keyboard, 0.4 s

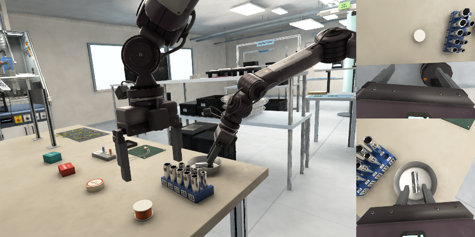R 91 295 734, -49 87 6, 13 0 99, 33. L -62 168 412, 0 100 0, 78 0 63, 110. Camera 1133, -2 19 98, 100 8 0

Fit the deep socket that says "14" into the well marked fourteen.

R> f15 w1 x2
